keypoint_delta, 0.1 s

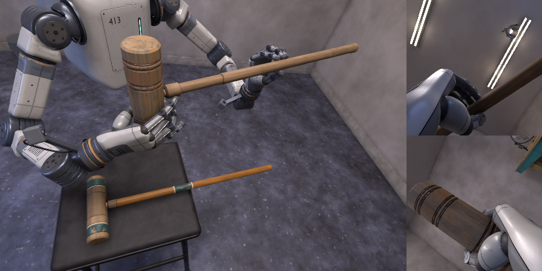R -65 279 347, 38 -32 87, 86 -22 -46, 34, tips 15 27 123, 19 93 127, 4 59 124, -12 74 122, -28 103 103. L 218 248 490, 36 -58 -73, 33 81 -49, 21, tips 15 -27 124, 21 -63 126, 4 -63 125, -12 -63 122, -27 -60 109. Camera 1245, 9 73 68, 99 -12 0

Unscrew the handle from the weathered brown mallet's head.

R500499501512496493487501506t499517496i503495501m501492497r500500500 L494483509505523495518543474t503469488i499518493m500506497r501505498l500499500
